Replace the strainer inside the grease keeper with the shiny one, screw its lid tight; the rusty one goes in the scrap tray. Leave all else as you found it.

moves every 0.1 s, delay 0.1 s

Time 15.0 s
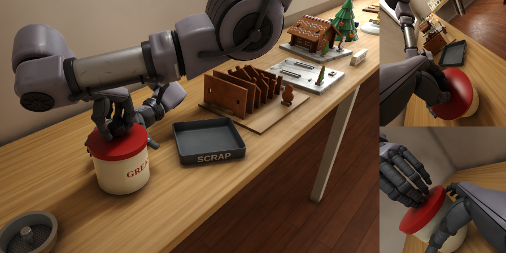C534 R460610387499528404400500501096t515470613i528622614m505622615r482622612l457616592e529536456 L461593381500600500436500423025t514474624i522434625m505434625r488440622l469438609e519531360

R501500498t500511506i499489507m500489507r501489507l502491507
Rt500506504i499489507m500489507r501489506l502491507
R499499501t499494497i499489505m500489504r501489504l502491506
Ri500498501m500489502r501489502l502491505
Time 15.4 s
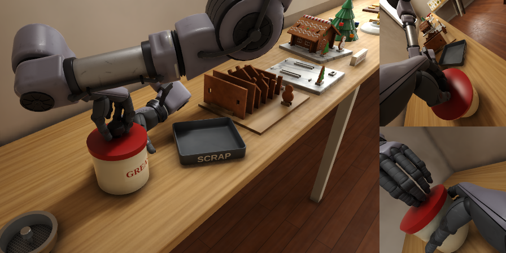C534 R460610386494528404400500506096t516478619i526610623m505609624r484608620l460605602e531536455 L461593381500600500436500423025t515474624i522434625m505434625r488440622l469438609e519531360

R501500502t500495498i500499501m500501500r500496501l501496502
Rt500509505i500494502m500499500
Rt500521510i499487504m500496501r500498501
Rt500521508i499486504m500494501r500496501
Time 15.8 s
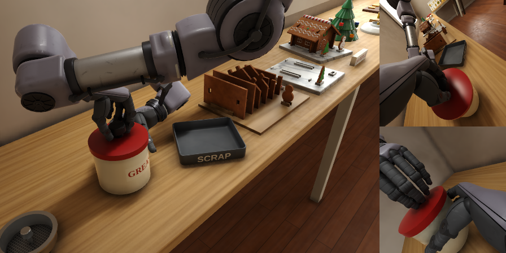C534 R460610387494528404400500506096t515477619i526606624m505605625r484602622l461599605e531536455 L461593381500600500436500423025t515474624i522434625m505433625r488440622l469438609e519531360

Rt500514505i499489502r500498500
Rt500525506i498480503m500488500r500499500l501497502
Rr500499500l501495503 L499500502500487500500
Rt500525505r500498500l502493503 L499500502500463501500
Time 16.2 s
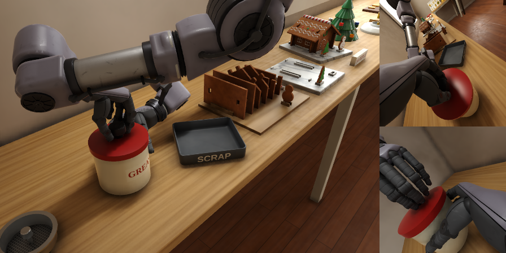C534 R460610387495528404400500506096t515480620i526604625m505603625r484600622l461598605e531536456 L461593381500600500438500422025t515474624i522434625m505433625r488440622l469438609e519531360

L500501502500445501500
Rt499523504i498479503m500485501r500495501 L500501502500440500500
Ri498476504m500482501r501493501 L500500502501437500500t507470489i499517495
Rt499523504i498474504 L501500502500437501500
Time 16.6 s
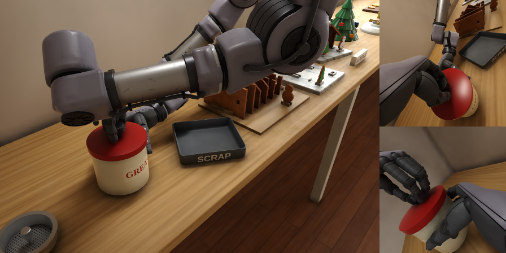C534 R460610386495528404400500505096t516484621i526606624m505605625r484602621l463592608e531536455 L460593381501600499509499400025t514474624i522434625m505434625r488440622l469438609e534535357

Rt499511503i499487503m500491501r500497501 L501501502500438501500t503484496i499509498m500504498
Rt500501500i500501500m500501500r500501500 L501501502500438501500t499500500i500501500m500501500
Rt499500500l500501500 L501500501500451501500t499500500i500499500m500499500r500499500l500499500
Rt500500499i500501500m500501500r500501500 L501497501500474501500t500500499m500499500
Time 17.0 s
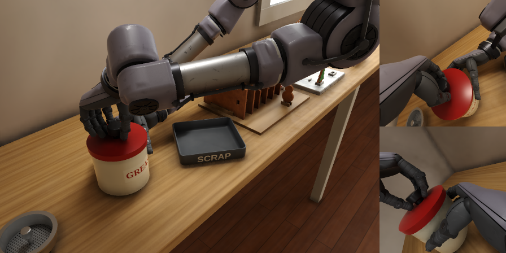C534 R460610386495528404400500505096t516482621i526608623m505606625r484603622l463592608e531536455 L461593381501600500583499444028t514476624i522434625m505433625r488440622l469438609e556536364

Ri500500499m500501500r500501500l500501500 L500495500500490501500t501500500i500498500m500499500r500498500l500498500
Rt500499499i500501499r500502500l500501499 L499494500m500499500r500498500l500498500
Rt500495497i501506496m500505498r499505499l499504498 L500495500500512500500t500504500i500496499m500496499r500495500l499495500
Rt500493497i501510494m500510495r499511495l498507497 L501498500499537500500t500507499i501492499m500492499r499491500l498489500
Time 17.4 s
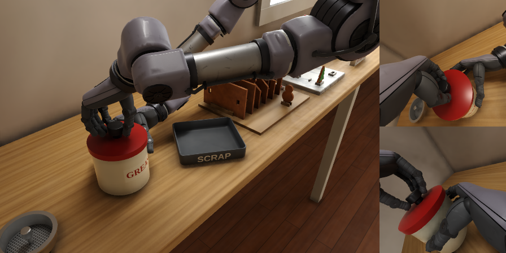C534 R460610387495528404400500506096t516481620i526609622m505608624r484604621l462592608e531536455 L461591382500600501590500456032t514478624i522431625m505430626r488437622l468436609e561535369

Rt500493497i501511493m500511493r499514492l498511494 L500500499499554500500t500506500i501492500m500491499r499491500l497488500
Ri501506496l497512494 L499500498500561500500t501503500i500496500m500496500r499490500
Rt499499500l497511493 L499500499501561499500t501500500m500500501
Ri500499501l498510494 L500499499501561499500
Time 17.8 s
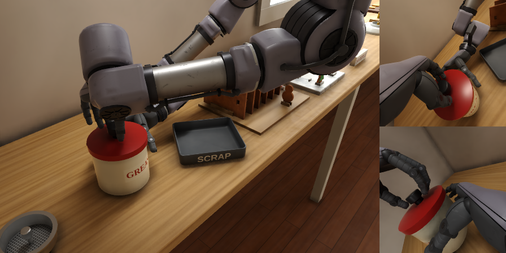C534 R460610387494528404400500506096t516474617i527619616m505619618r483618614l461600604e531536455 L461591381500600499544499410046t515484624i523424625m505422625r487427622l466424609e547536359

Rl498510492 L500499500500560499500t500494500i500502500m500502500r500505500l501504500
Rl499506495 L500500500500561499500t500491501i499506501m500505500r501509500l502507500
R500500501l499504497 L500499500501548499500t500489501i499509501m500508500r500505500l502510500
L500499500500526499500t500501500i499507500m500510500r500505500l501505500
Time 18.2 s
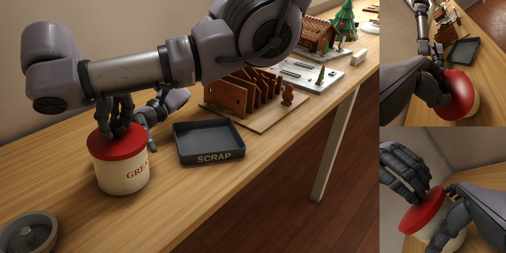C534 R460610387494528404400500506096t515474617i527619616m505620617r483619613l458613595e531536455 L461591381499600500449500414037t515478625i523428626m505426625r487430622l467429609e525533358

L501500500500509499500i500505500m500506500r500504500l501504500
Lt500496499m500500499r500505500
L500500500499488500500t501483497i500506498m500499499r500504500l501504500
L500501500499464500500t502474494i499511497m500502499
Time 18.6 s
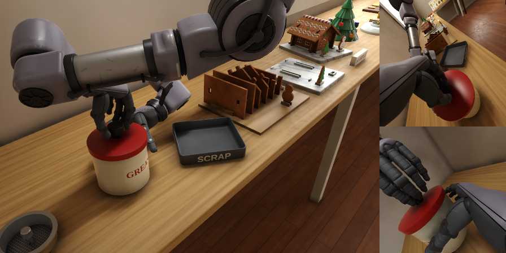C534 R460610387495528404400500506096t515474617i527618617m505620617r483619613l458614594e531536456 L461591381500600501437500422032t515479625i522433626m505432625r488435622l468434609e519531360

L501501500500446500500t502473492i499513496m500506498
L501500501501439500500t503473491i499515495m500507498
L501500502501439500500t504475492
L501500502500438501500t504477493i499514496
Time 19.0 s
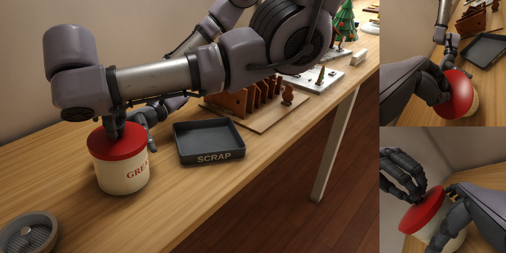C534 R460610387495528404400500505096t515474617i527618617m505620617r483619613l458614595e531536456 L461591381501600500510500401028t514475624i522432625m505431625r488437622l469437609e535535357

L501500502500438501500t502488497i499507498m500503499
L501500501500439501500t499500500i500500501m500500501
L501500501500451501500t500501500i500499500m500499500r500499500l500499500
L501500500500474501500
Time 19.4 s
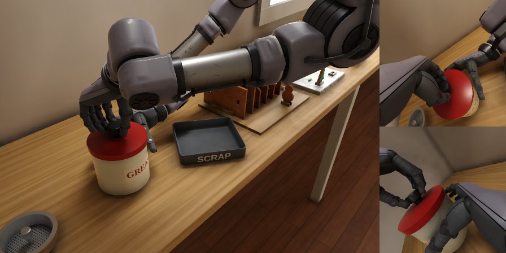C534 R460610387495528404400500505096t515474617i527618617m505620617r483619613l458614595e531536456 L461591381500600500583500444030t513476624i522431626m505430626r488437622l469437609e557536364

L500501500500504500500t501500500i500499500m500500499r500498500l500498500
L500500499499535500500t501501500i500499500m500499500r500498500l500498500
L500500499499554500500t501505500i500495500m500496500r500495500l499495500
L499500499500561500500t501508500i501493500m500492500r499490500l498491500
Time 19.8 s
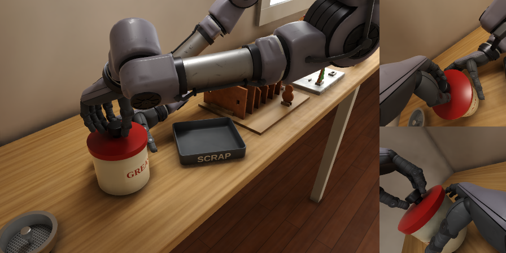C534 R460610387495528404400500506096t515474617i527618617m505620617r483619613l458614595e531536456 L461591381500600500578500437032t514477624i523430626m505429625r488435622l468435609e557536365

L499500500501562500500t501506500m500495500r499490500l498490500
L499499499501561499500t501502500i500498500m500498500r499493500l498492500
L500499499500561499500t500492500i499506500m500506500r501506500l501504500
L499499500500562499500t500493500i499510500m500509500r501506500
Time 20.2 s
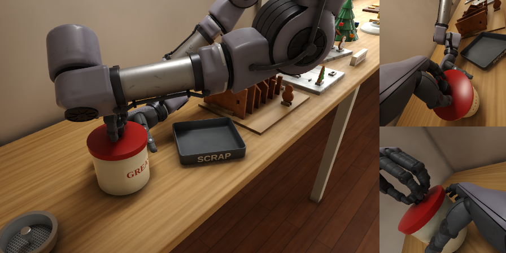C534 R460610387494528404400500506096t515474617i527618617m505620617r483619613l458614595e531536456 L461591381499600500501500400045t515483624i523423626m505422625r487424622l466424610e536535357

L500499501500550499500t500494500i499507500m500511500r501506500l502509500
L500499501500526499500t501500500i499506499m500505500r500505500l501503500
L501500500500509499500t500499500i500503499m500500499r500505500l501504500
Lt501487497i499508498m500501499r501506499l501505500
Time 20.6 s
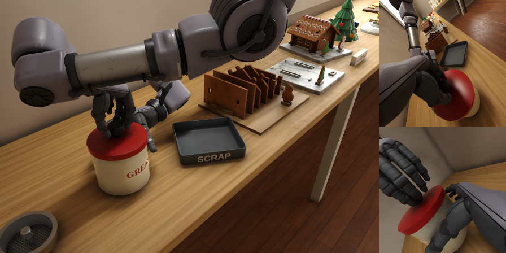C534 R460610387495528404400500506096t515474617i527618617m505620617r483619613l458614595e531536456 L461591381500600500437500422032t515479625i522433626m505432625r487433622l468432610e520531360

Lt502475493i499512497m500504498
Lt502473492i499513496m500506498r500502500
Lt501480495i499511497m500505499
L500500501500487500500t502477493i499513496m500506498
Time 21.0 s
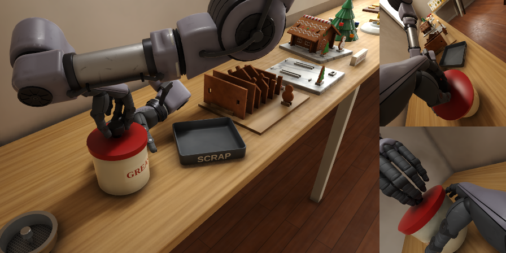C534 R460610387495528404400500506096t515474617i527618617m505620617r483619613l458614595e531536456 L461591381500600500437500423028t515476624i522433625m505432625r488438622l469437610e519531360

L500500502500463500500t503476493i499514496
L499500502500446500500t503475493i499515496m500508498r500502500l500501500
L499500502500440501500t503476493
L499500501500440501500t503477493i499514496m500507498
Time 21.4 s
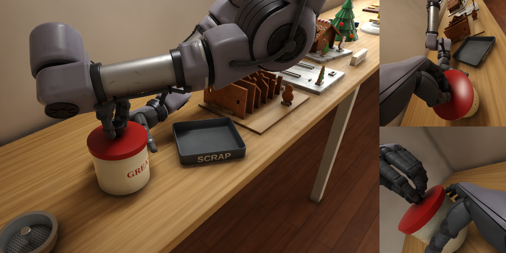C534 R460610387495528404400500505096t515474617i527618617m505620617r483619613l458614595e531536456 L461591381501600500488500401028t514476624i522433626m505432625r488439622l469438610e529534357

L498500501500439501500t503479494i499513496m500506498
L498500501500439501500t501489498i499506499m500503499
L498500501500439501500t500499500i500499500m500500501
L498500500500452501500t499500500m500499500r500499500l500499500
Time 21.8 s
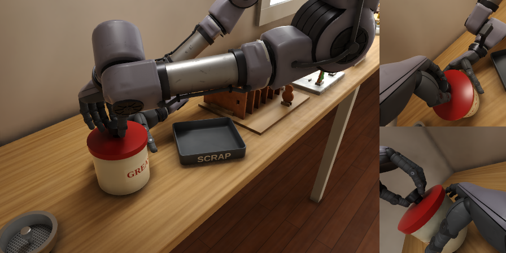C534 R460610387495528404400500505096t515474617i527618617m505620617r483619613l458614595e531536456 L461590382501600500570500428029t515477624i522433626m505432625r488440622l469438610e551536361

L498500499499474501500t500500499i500499500m500499500r500498500
L499500499499504501500i500499500m500499500r500498500l500498500
L500500500499535500500t501500500i500499500m500498500r500498500l500498500
L500500499499554500500t501503500i500495500m500495500r500495500l499495500
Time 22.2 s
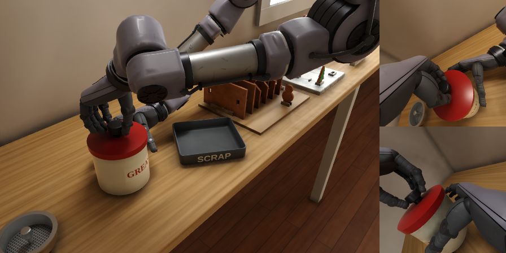C534 R460610387495528404400500506096t515474617i527618617m505620617r483619613l458614595e531536456 L461590382500600500583500445032t514479624i522432626m505431625r488438622l469437610e559535367

L498500498500561500500t501506500i501492500m500493500r499491500l498492500
L500500498501562500500t500506500r499487500l498490500
L500499499501562500500t500502500l498491500
L500500499500561499500t500493500i499506500m500505500r500506500l501504500
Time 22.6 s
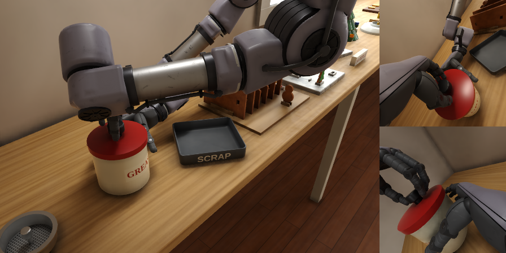C534 R460610387494528404400500506096t515474617i527618617m505620617r483619613l458614595e531536456 L460590381499600500511500401045t515484624i523424626m505424625r487426622l467427610e541536358

L500500499500562499500t500488500i499509500m500510500r500505500l501504500
L500498500500548499500t500489500i499506500m500507500r500505500l502507500
L500499500500525499500t500496500m500505499r500504500
L501500499t500496499i499507498m500501499r501507500l501506500
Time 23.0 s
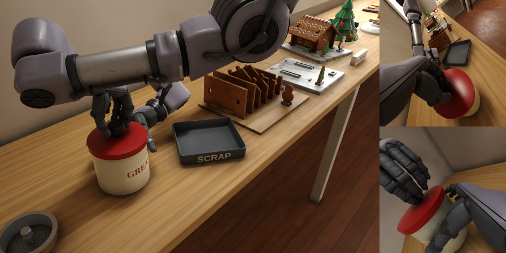C534 R460610387494528404400500506096t515474617i527618617m505620617r483619613l458614595e531536456 L460590381499600500440500420031t515476625i523429626m505431626r487431622l467432610e521531359

L501500499500502499500t502484496i499512497m500504499
L501500499500488500500t503474491i499517495m500507497
L500500499500464500500t503474491
L501500500500447500500i499517495m500508497r500501500l500501500
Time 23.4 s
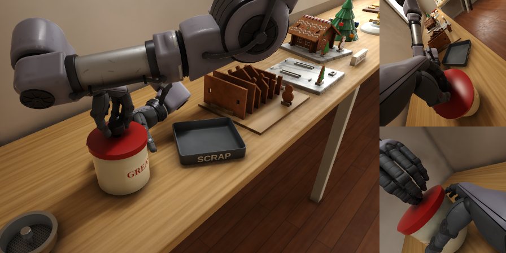C534 R460610387495528404400500506096t515474617i527618617m505620617r483619613l458614595e531536456 L460590381500600500448500414028t514474624i522431626m505432625r488437622l468436610e520531359

L501499500500439500500t504476493
L501499501500438500500t504477493
L500500501500439501500t504478493i499516496m500508498
L500500501500439501500t504479494i499515496m500507498
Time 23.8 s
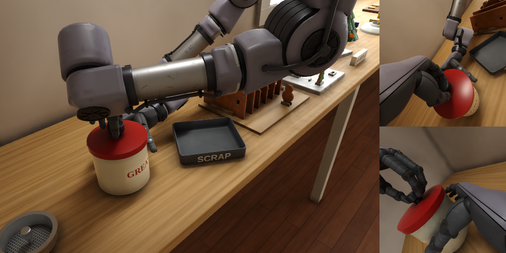C534 R460610387495528404400500505096t515474617i527618617m505620617r483619613l458614595e531536456 L461590381501600500533499406028t514474624i522431626m505432625r488438622l469437610e540536357

L500499501500439501500t503481495i499514497
L500498501500453501500t504476493i499516496m500507498
L500497500500476501500
L499496500
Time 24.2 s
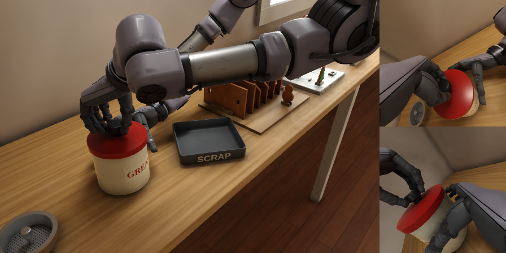C534 R460610387495528404400500505096t515474617i527618617m505620617r483619613l458614595e531536456 L461590381501600500586500450028t514475624i522431626m505432625r488438622l469437610e559535367

L499495500t504477493
L500495501
Lt503479494i499515496
hold
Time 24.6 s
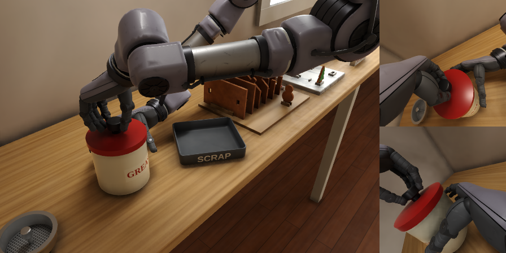C534 R460610387495528404400500506096t515474617i527618617m505620617r483619613l458614595e531536456 L460588381500600500589500455028t515474624i522431626m505432625r488438622l469437610e560535368

hold
Rt500496497i501504497m500504497r500504497l499504496 L501496495
R500499501t500493494i501508494m500508494r499508494 L502492488500501500500
R500495508t500491492i501510491m500509492r499510492l498508491 L504488473500504500500
R501491519t501492493i501510491m500509492r499510491 L506488459500506500500
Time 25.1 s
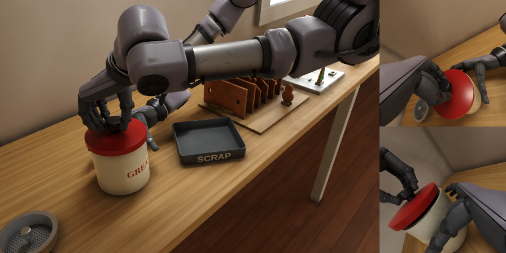C534 R460610387495528404400500506096t515469613i528624612m505625613r482625609l457617592e531536456 L461586378500600500588500453028t515474624i522431626m505432625r488438622l469437610e561535366

R503489531t501495495m500507494 L507490450500508500500
R503488540l499504496 L508495446500509500500
R503490545l499503496 L508505448500508500500
R503492546l499503495 L507515452500507500500
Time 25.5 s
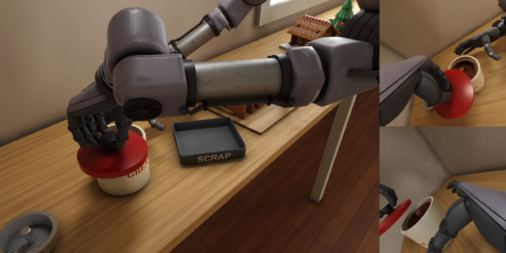C534 R461605402495528404400500505096t515462607i529632605m505633606r481633602l456623585e540535463 L464583356500600500582500443028t515474624i522431626m505432625r488438622l469437610e562534342

R503495540 L505527467500505500500
R502496534 L502538481499503500500
R502498527 L501546493
R501498519 L501548499
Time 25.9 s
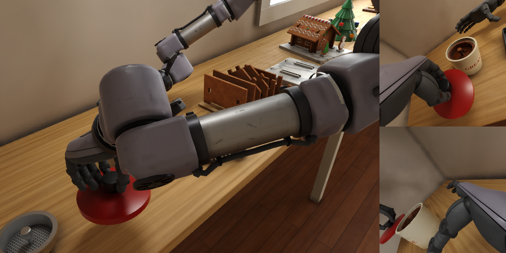C534 R462603416495528404400500505096t515462607i529632605m505634606r481633602l455625581e543534476 L466593344500600500578500438028t515474624i522431626m505432625r488438622l469437610e561532330

R500499510 L500542501
L500535500t502484496i499511497m500505499
L500526500t501495499i500504499m500502500
R500500499 L501519500t500499500i500501500m500501500
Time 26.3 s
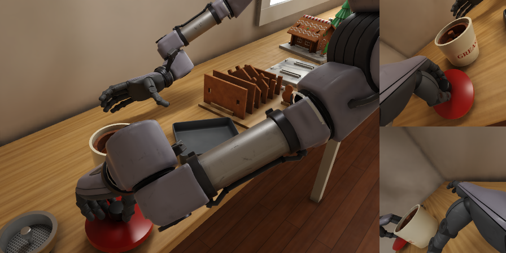C534 R462603422495528404400500506096t515462607i529632605m505634606r481633602l455625581e543533481 L466613344500600500578500438028t515475624i522431626m505432626r488438622l469437610e556534335

L500510500t500499500i500501500
hold
hold
hold
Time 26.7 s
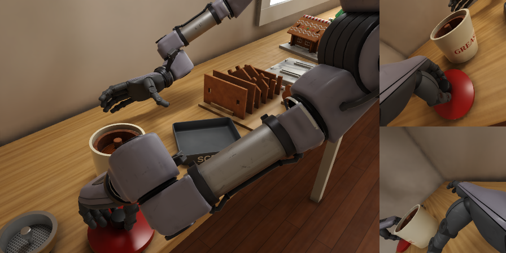C534 R462603422495528404400500506096t515462607i529632605m505634606r481633602l455625581e543533480 L466617344500600500578500438031t515477625i523430626m505432626r488438622l469437610e554534336

Lt500499499i500499499m500498499r500498500l500498500
Lt500503499i500495499m500494499r499494500l499494500
L500500500500499500500t500507499i501492499m500490499r499491500l498492500
L500498500t500507500m500493500r499491500l498491500
L501488501t500504500i500498500m500498500r499491500l498491500
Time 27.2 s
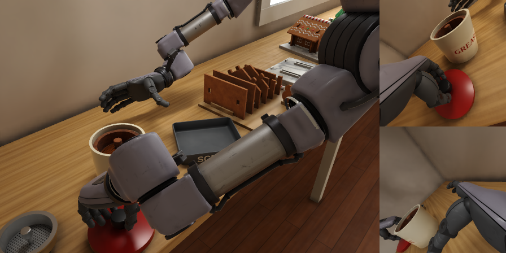C534 R462603422495528404400500506096t515462607i529632605m505634606r481633602l455625581e543533480 L466617344500600500579500438039t515479624i523425625m505426625r487433622l468432610e554534336

L500476501500502501500
L500465505499506503500
L500458511498510506500t500497500i500501500m500501500r500503500l500500499
L501459519497517511500t500494500i500504500m500504500r500505500l500502500
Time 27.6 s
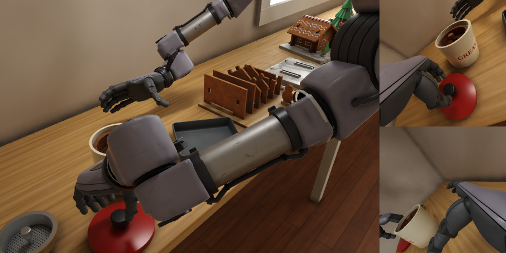C534 R462603422495528404400500506096t515462607i529632605m505634606r481633602l455625581e543533480 L466610344499600499578501437045t515483624i523423625m505423625r487424622l466423610e558533335

L501464524497522514500i500505500m500504500l501504500
L501472527496525515500i500505500m500504500l501505500
L500478527496526516500i500501500m500500501
L500485527496525516500t501491499i500504500m500502500
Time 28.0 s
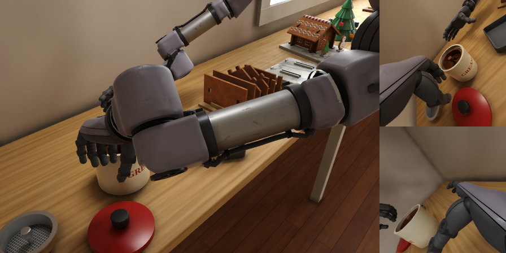C534 R462603422495528404400500506096t515462607i529632605m505634606r481633602l455625581e543533480 L466592354478598497553509416035t515478624i523428625m505428625r487429622l467427610e564533337

L500489526496525515500t500499500i500501500
L500492526496526516500t500497500i500503500
L500495525496526516500t500504501i500499500
L500499525495525515500
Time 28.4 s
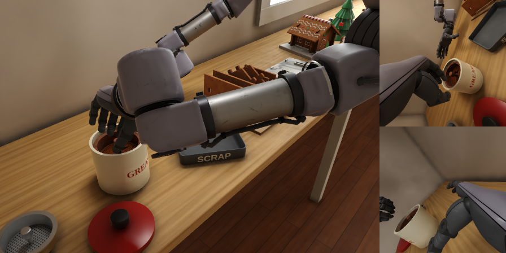C534 R462603422495528404400500506096t515462607i529632605m505634606r481633602l455625581e543533480 L465586365456590503516511402029t515474624i523430625m505429625r487429622l467429609e564534344

L499501524495524515500i500499500
L499505520497521513500
L500508516498517510500
L500510511498511507500
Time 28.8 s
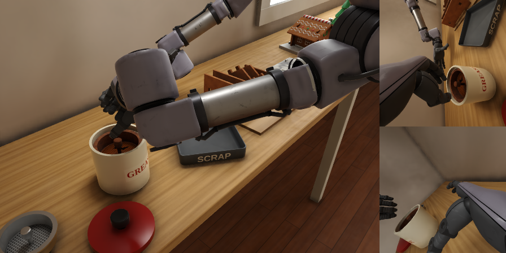C534 R462603422495528404400500506096t515462607i529632605m505634606r481633602l455625581e543533480 L464586375442580514483504402032t515477624i523430625m505429625r487429622l467429609e562535350

L500511506498506504500
L500507502
L500502501500501500500
L500500500
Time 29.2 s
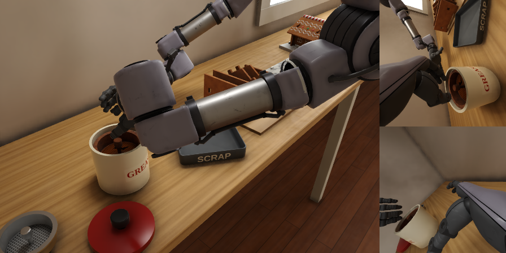C534 R462603422495528404400500506096t515462607i529632605m505634606r481633602l455625581e543533480 L464590379437575521469500405032t515477624i523430625m505429625r487429622l467429609e560536352

hold
hold
hold
L497511501
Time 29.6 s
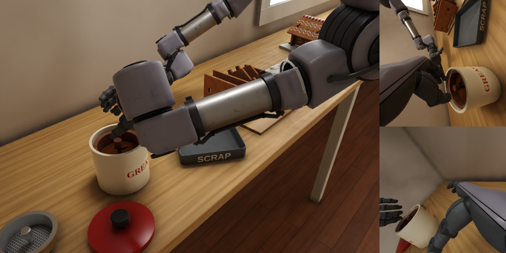C534 R462603422495528404400500506096t515462607i529632605m505634606r481633602l455625581e543533480 L464590379437575521468500405032t515477624i523430625m505429625r487429622l467429609e560536352

L493522502t500498500i500501500m500501500r500503500l500502500
L492523503t500495500i500505500m500504500r501506500l501505500
L494518502m500504500
L497511501t500495500i500505500m500504500r501506500l501505500
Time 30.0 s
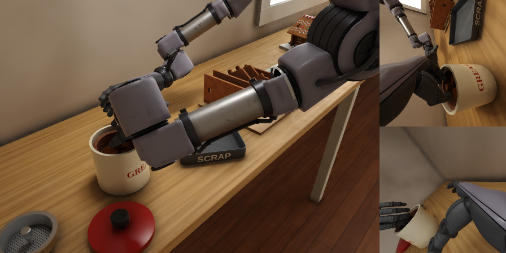C534 R462603422494528404400500506096t515462607i529632605m505634606r481633602l455625581e543533480 L462597380437575521468500405029t515475624i522431625m505431625r487432622l467431609e556536353

Lt500496500i500505500m500504500r501506500l501505500
L500501500t500496500i500505500m500504500r501506500l501505500
Lt500496500i500505500m500504500r501506500l501505500
Lt500496500i500505500m500504500r501506500l501505500
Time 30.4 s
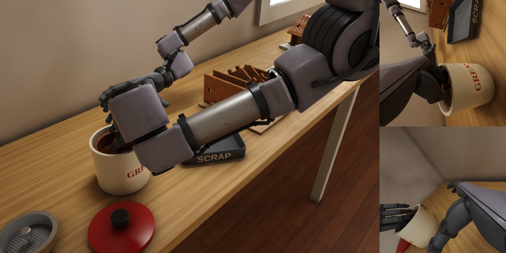C534 R462603422495528404400500506096t515462607i529632605m505634606r481633602l455625581e543533480 L461600380437575521468500405016t515469625i522438625m505437625r488440622l469438609e554536353

L500501500t500501500i500500499m500504500r501506499l501505500
Li500499499m500504500r501506499l501505500
Lm500505500l501505500
Lt500496499i500501500m500499500r500498500l500500499
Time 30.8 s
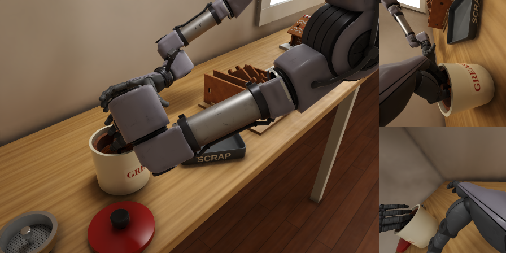C534 R462603422495528404400500506096t515462607i529632605m505634606r481633602l455625581e543533480 L461600380437575521468500405015t515469625i522438625m505441625r489447621l470444609e554536353

Lt500492498i500503499m500500499l500498500
L500498500i500503500
L500489500m500502499
L500478500t501494499i500504499m500503499
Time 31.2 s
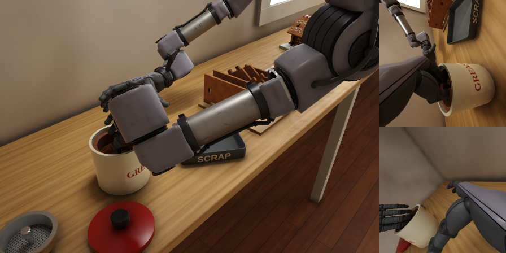C534 R462603422495528404400500506096t515462607i529632605m505634606r481633602l455625581e543533480 L461599380437575521468500405013t515467624i522438625m505440625r489445621l470443609e554536354

L501468500t501493498i500505498
L505463503500501500500
L515468509500505500500t501492498i500505499
L526478516499508499500t501491498i500506499m500503499
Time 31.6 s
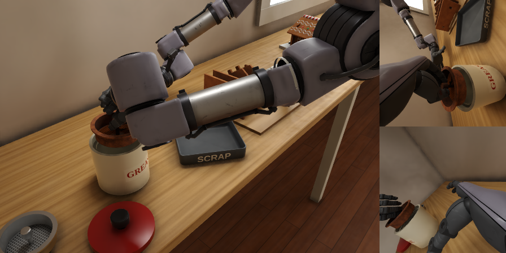C534 R462603422495528404400500506096t515462607i529632605m505634606r481633602l455625581e543533480 L463585381438575522467500406012t515467624i522439625m505441625r489445621l470443609e558536354

L536491522499511498500t501490497i499507498
L542500525499513498500t501489497m500504498l500501500
L544507526499515498500i499508497r500501500
L543512527499514497500
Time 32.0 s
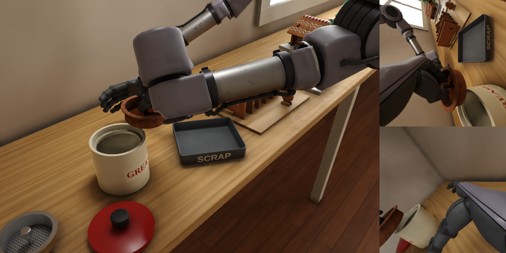C534 R462603422495528404400500506096t515462607i529632605m505634606r481633602l455625581e543533481 L479582391444577530451499413011t515466624i522439625m505441625r489445621l470444610e567534360

L542517526499514497500
L541521525499513498500
L540525523499513498500
L537527522499512498500
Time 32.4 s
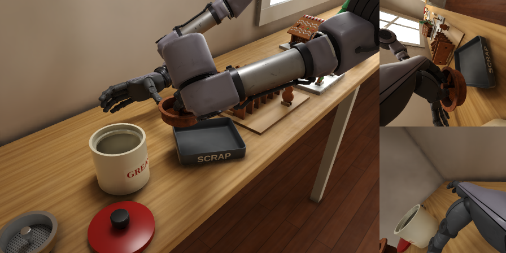C534 R462603422495528404400500506096t515462607i529632605m505634606r481633602l455625581e543533480 L497590403453579539435499424011t514466624i522439625m505441625r489446621l470444609e575531370

L529528518499509498500
L523528514499507498500
L513525508500504499500
L507520504500502499500
